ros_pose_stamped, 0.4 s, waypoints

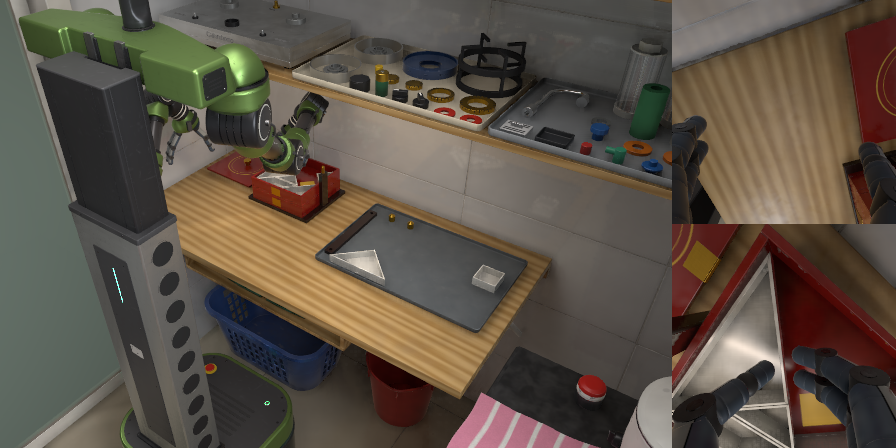R 618 75 104, 1 3 -100, 68 -73 -2, 15, tips 0 -17 145, 12 16 147, -12 15 147. L 402 345 162, 0 0 -100, 91 -41 0, 126, tips 0 75 145, 12 -74 147, -12 -74 147. Base. Camera -796 -1097 1183, 66 47 -59, 57 -82 -1
right_pose: {position: {x: 0.6179, y: 0.0753, z: 0.1039}, orientation: {x: -0.930, y: -0.367, z: -0.010, w: 0.014}}
right_gripper: {position: 0.0152}
right_thumb: {thumb_x: 0.0000, thumb_y: -0.0168, thumb_z: 0.1454}
right_index: {index_x: 0.0115, index_y: 0.0156, index_z: 0.1465}
right_middle: {middle_x: -0.0115, middle_y: 0.0153, middle_z: 0.1466}
left_pose: {position: {x: 0.4016, y: 0.3447, z: 0.1625}, orientation: {x: -0.839, y: -0.545, z: 0.000, w: 0.001}}
left_gripper: {position: 0.1261}
left_thumb: {thumb_x: 0.0000, thumb_y: 0.0752, thumb_z: 0.1454}
left_index: {index_x: 0.0115, index_y: -0.0741, index_z: 0.1465}
left_middle: {middle_x: -0.0115, middle_y: -0.0741, middle_z: 0.1465}
base: {forward: 0.0000, left: 0.0000, turn_left: 0.000}

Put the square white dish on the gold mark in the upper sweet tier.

right_pose: {position: {x: 0.6395, y: -0.0851, z: 0.1417}, orientation: {x: -0.969, y: -0.225, z: -0.106, w: 0.004}}
right_gripper: {position: 0.0153}
right_thumb: {thumb_x: 0.0000, thumb_y: -0.0167, thumb_z: 0.1459}
right_index: {index_x: 0.0115, index_y: 0.0153, index_z: 0.1465}
right_middle: {middle_x: -0.0115, middle_y: 0.0155, middle_z: 0.1466}
left_pose: {position: {x: 0.4014, y: 0.3442, z: 0.1627}, orientation: {x: -0.839, y: -0.545, z: 0.000, w: 0.001}}
